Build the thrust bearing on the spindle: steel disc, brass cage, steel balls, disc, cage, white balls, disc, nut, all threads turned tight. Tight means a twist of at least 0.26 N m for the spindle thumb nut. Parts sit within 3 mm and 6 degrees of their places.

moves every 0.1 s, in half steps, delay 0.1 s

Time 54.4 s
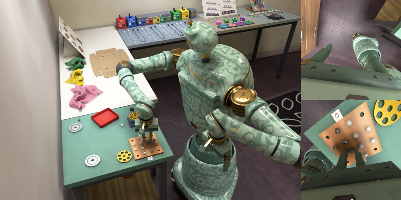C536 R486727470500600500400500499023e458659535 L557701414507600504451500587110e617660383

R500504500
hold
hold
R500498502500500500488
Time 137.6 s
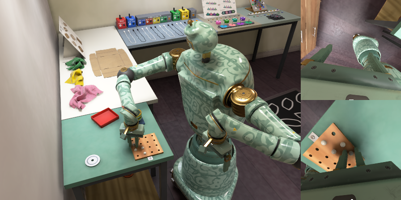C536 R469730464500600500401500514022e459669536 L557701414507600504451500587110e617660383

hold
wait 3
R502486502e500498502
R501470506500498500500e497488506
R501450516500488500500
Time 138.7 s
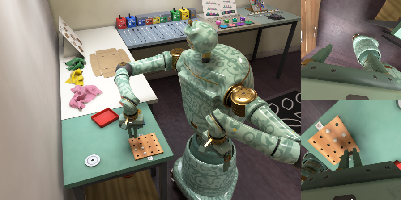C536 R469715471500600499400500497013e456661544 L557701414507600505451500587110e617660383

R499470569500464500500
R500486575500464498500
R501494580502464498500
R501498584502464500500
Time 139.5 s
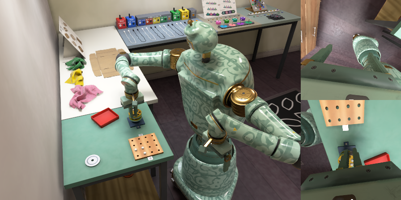C536 R468710502499600499411499454013e454662574 L557701414507600504451500587110e617660383

R500504524
R500504510
hold
hold
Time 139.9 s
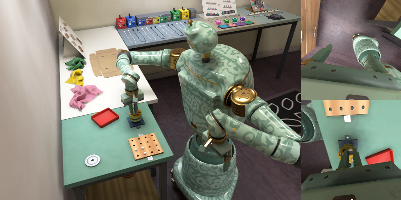C536 R468711506500600500412500453013e455663577 L557701414507600504451500587110e617660383

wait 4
R501506504
R501514506
R501520506
R501520504
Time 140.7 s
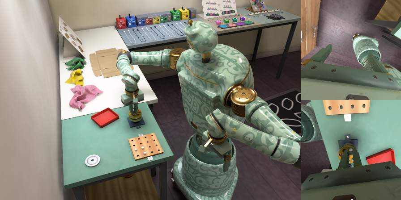C536 R468712507500600500412500453013e455664578 L557701414507600504451500587110e617660383

R502516502
R502508500498500500504
hold
R500500502500500500500
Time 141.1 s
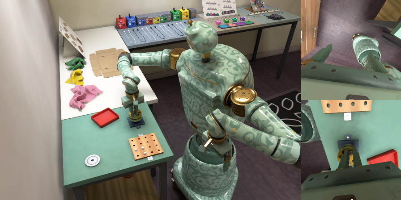C536 R468716507500600500412500453017e456666578 L557701414507600504451500587110e617660383

hold
hold
hold
R501484496
R503472486
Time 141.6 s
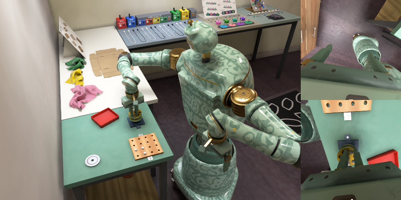C536 R468716507500600500412500453017e456666579 L557701414507600504451500587110e617660383

R510474457500496500500
R520486426500490500506
R526494403500486500500
R528498395500484500500
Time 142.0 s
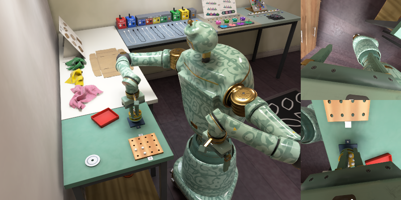C536 R470711499500600500413500450019e454663569 L557701414507600504451500587110e617660383

R528504393500484500500e509512388
R528510395500484500500
R527522399498484500500
R526534407498486500500
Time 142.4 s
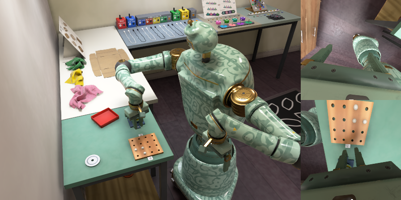C536 R476713474500600501420501440023e457665541 L557701414508600504451500587110e617660383

R522540427498490500500
R515538444
R509528465498498502500
R506518481
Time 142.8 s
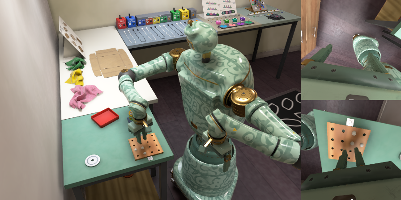C536 R480720460501600501424501435023e462670529 L557701414508600504451500587110e617660383

R503508493
hold
R500500500
hold
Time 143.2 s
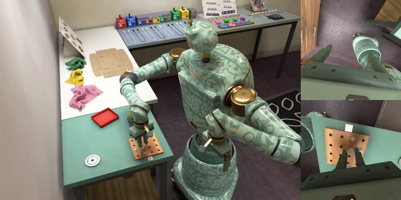C536 R481722458500600500424500435023e462671528 L557701414507600504451500587110e617660383

hold
hold
R500508500
R500520502
R502530502
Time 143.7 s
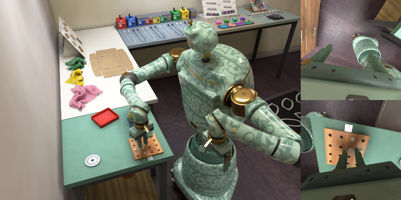C536 R481723458500600500424500435023e462672528 L557701414507600504451500587110e617660383

R502534502
R502524500e504526503
R502514500
R500504500
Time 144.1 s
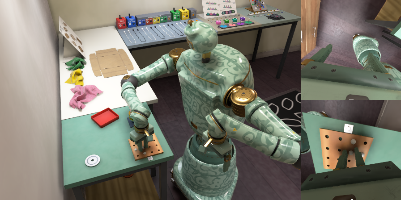C536 R481729458500600500424500435023e463677529 L557701414507600504451500587110e617660383

hold
hold
R502500502500500500488
hold
hold
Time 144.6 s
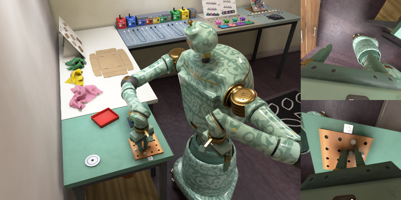C536 R481730458501600500424501435014e463678529 L557701414507600504451500587110e617660383

hold
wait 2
R500484502
R499466506500496502500
R498442520500486502500
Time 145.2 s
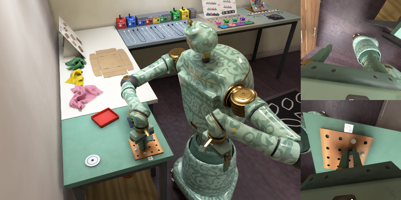C536 R481728459500600500424500435013e463677529 L557701414507600504451500587110e617660383

R497426536500476500500
R494426556500470498500
R491440570500464500500
R491460580500462500500
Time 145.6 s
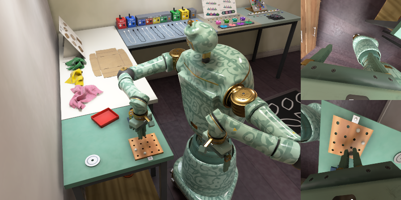C536 R480714467500600499437499422013e459668535 L557701414507600505451500587110e617660383

R492478584502462500500
R490490588502462498500e485512579
R489498592502462498500
R488502597502462500500
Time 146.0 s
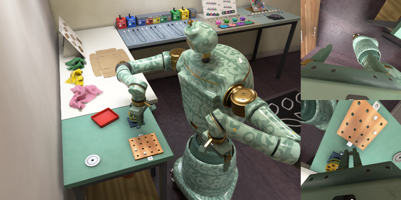C536 R478710485500600499460499408013e455667550 L557701414507600505451500587110e617660383

R490500598502466500500
R492502588502476498500
R493504572502488498500
R495504548
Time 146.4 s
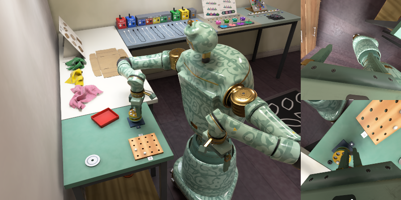C536 R475710503500600499480499402013e454669569 L557701414507600505451500587110e617660383

R497504528500498500500
R500502512
hold
R500500502
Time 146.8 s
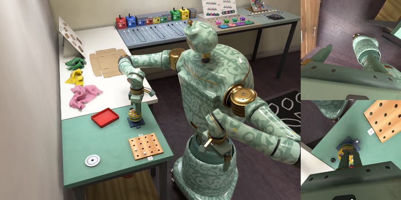C536 R475711508500600499481499402013e456670577 L557701414507600504451500587110e617660383

hold
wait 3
R500506502
R497514506
R497520507502500500500
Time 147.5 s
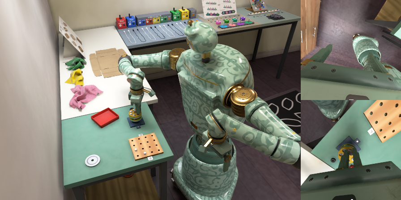C536 R474712509500600500481500402013e456671578 L557701414507600504451500587110e617660383

R497520506e505522505
R500516502
R500508500500500500504
hold
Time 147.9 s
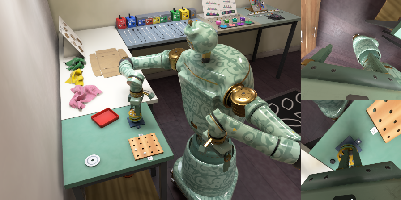C536 R474716510500600500481500402014e457674578 L557701414507600504451500587110e617660383

R500500500
hold
hold
hold
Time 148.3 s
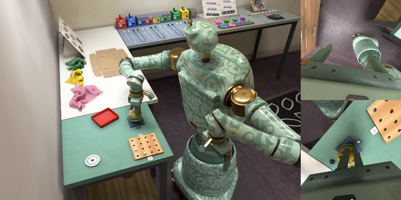C536 R474716509500600500481500402017e457674578 L557701414507600504451500587110e617660383

R502486498
R504474491500498500500
R503474462500490500500
R500484433500480500500
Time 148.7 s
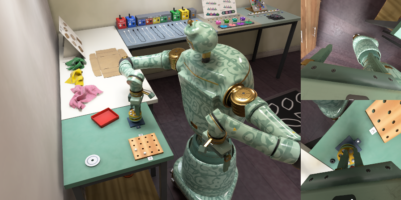C536 R474713509500600500482500402017e456672577 L557701414507600504451500587110e617660383

R498494414500470500500
R497496410498466500506
R497498410498464500500
R498500412498464500500e512522413
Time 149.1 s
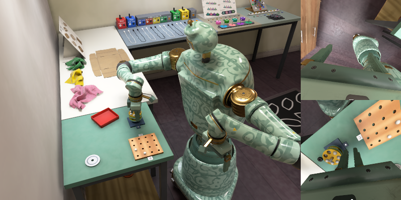C536 R474711490500600500504500400017e455673556 L557701414508600504451500587110e617660383

R498506412498464500500e518528414
R498512412498464502500e524530417
R496524414498466502500e532536418
R497534418498470502500e539544424
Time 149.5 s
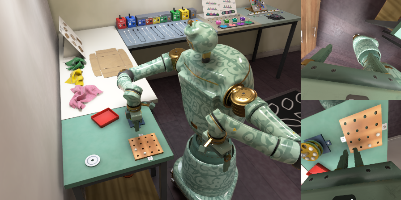C536 R473713474501600500526500404023e458677542 L557701414508600504451500587110e617660383

R499540431498480502500
R498536447498490502500
R498526467
R499516482
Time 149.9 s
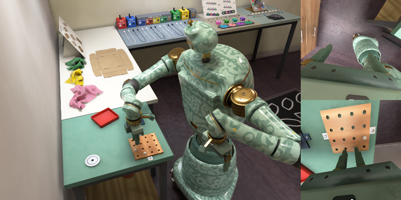C536 R473720460501600500541500409023e465684529 L557701414507600504451500587110e617660383

hold
R500502498500500500500
hold
hold
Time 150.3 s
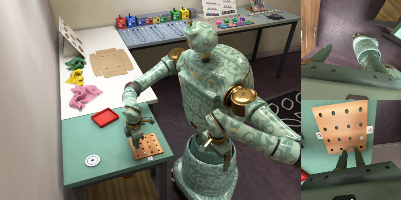C536 R473722457500600500541500409023e467686527 L557701414507600504451500587110e617660383

hold
R500508500
R500520500
R502530500500498502500
R502532500
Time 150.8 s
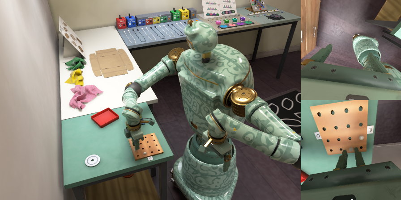C536 R472725457500600500541500409023e468689527 L557701414507600504451500587110e617660383

R502524500
R500514500
hold
hold
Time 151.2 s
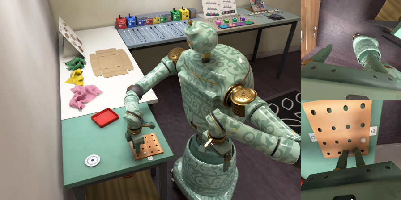C536 R473729457499600500542500409023e469691527 L557701414507600504451500587110e617660383

hold
R502498502498500500488
hold
R500500502500500500500
hold
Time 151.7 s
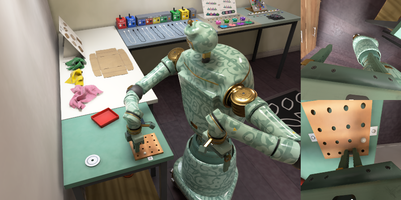C536 R473729457500600499542499409013e469692528 L557701414507600504451500587110e617660383

hold
hold
R502484502
R501466506500498500500
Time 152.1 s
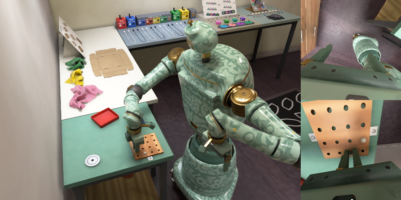C536 R473729457500600500542500409013e469692527 L557701414507600504451500587110e617660383

R502440523500494500500
R504422542500490500500
R504418564500488500500
R507430581502486498500
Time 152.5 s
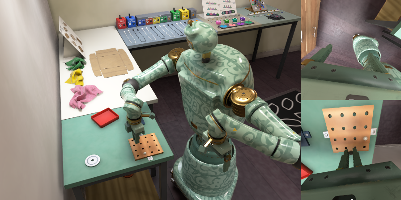C536 R473716463499600499546500411013e464683531 L557701414507600505451500587110e617660383

R508454599502484498500
R508478609502482498500
R509492616502482498500
R509498616502484498500
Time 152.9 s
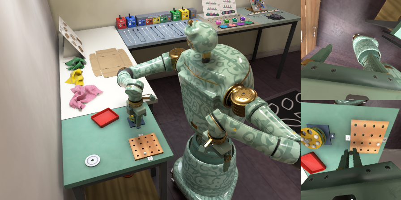C536 R474708483499600499557500418013e456675547 L557701414507600505451500587110e617660383

R509500614502486498500
R510502610502488498500
R509506593502490498500e506488597
R506510574
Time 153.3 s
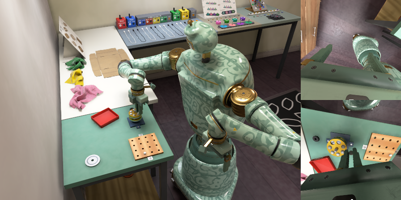C536 R476709508499600499565500424013e456674575 L557701414507600505451500587110e617660383

R503510549
R503510529500500498500
R502508513
hold
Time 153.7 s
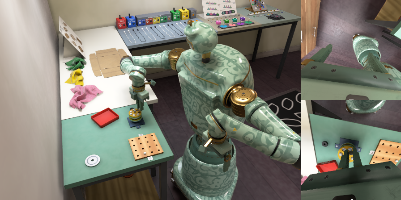C536 R477711515500600500565500424013e458674583 L557701414507600504451500587110e617660383

hold
hold
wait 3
R498506502
R496514501
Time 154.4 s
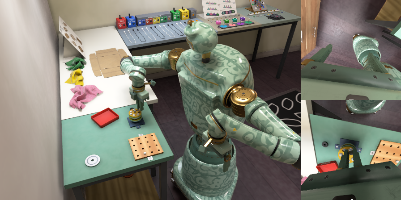C536 R477711515500600500565500424013e458674583 L557701414507600504451500587110e617660383

R496520501
R496520499
R498514500
R500506500500500502504
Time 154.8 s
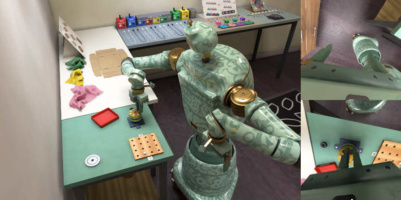C536 R476715515500600500565500424013e458677583 L557701414507600504451500587110e617660383

hold
hold
hold
hold
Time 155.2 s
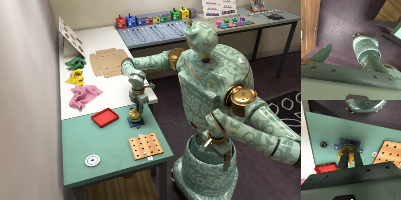C536 R476716515500600500565500424017e459678583 L557701414507600504451500587110e617660383

hold
R504486501
R507474493500504500500
R509476463500512500500
R509486428502520498500
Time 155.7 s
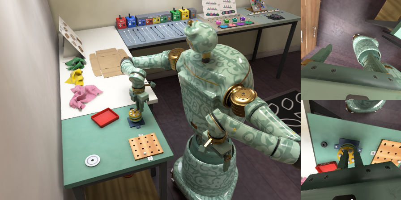C536 R476712514499600500564500423017e458676582 L557701414507600504451500587110e617660383

R509494408502530500500
R510498402500534500506
R510498404498536500500e500494404
R509498408498538502500e504496411
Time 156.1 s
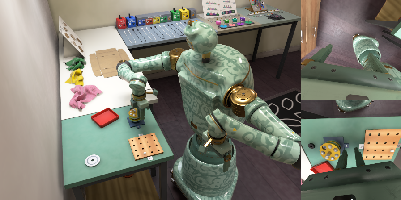C536 R478711495500600501546501411023e454672564 L557701414508600504451500587110e617660383

R509500410498538502500
R511500410498538500500
R509504408498538500500
R509510406498536502500
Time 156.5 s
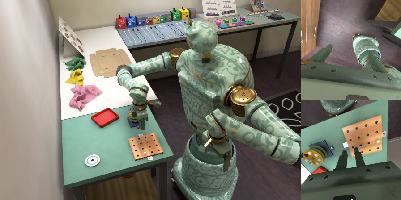C536 R480711476501600501520501402023e456670545 L557701414508600504451500587110e617660383

R509524406498534502500
R511536410498530502500e537526423
R510540427498520500500
R506538444
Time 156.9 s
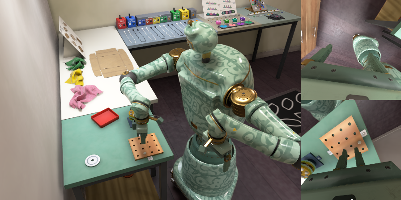C536 R482717457500600501498501400023e462671528 L557701414508600504451500587110e617660383

R502528466
R502518480
R500508492
R500504498
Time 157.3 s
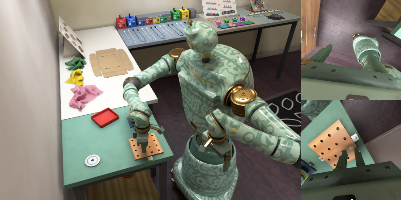C536 R483722450501600501496501400023e467675521 L557701414507600504451500587110e617660383

hold
hold
hold
R502508502
R502518502
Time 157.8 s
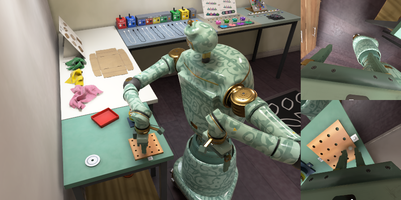C536 R483723450501600500496500400023e467676521 L557701414507600504451500587110e617660383

R502528502500500502500
R502530502
R502522502
R500512500
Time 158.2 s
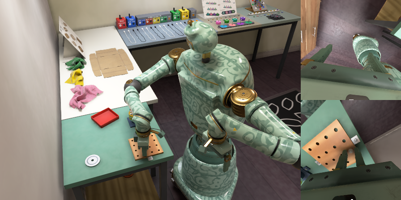C536 R483728451500600500496500400023e468679521 L557701414507600504451500587110e617660383

hold
R502500500
hold
R500500502500500500488
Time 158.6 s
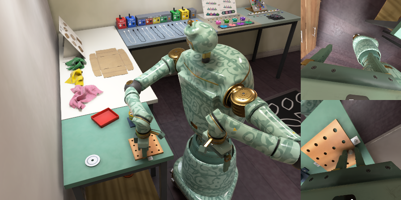C536 R483729451500600500496500400023e468680521 L557701414507600504451500587110e617660383

hold
R500498500
hold
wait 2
R502484502500502500500
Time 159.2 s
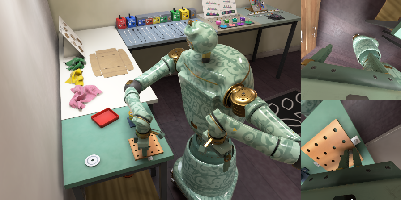C536 R483729451500600500496500400013e468680521 L557701414507600504451500587110e617660383

R500464508
R498440522500508500500
R495422540500514500500
R492420564500520500500
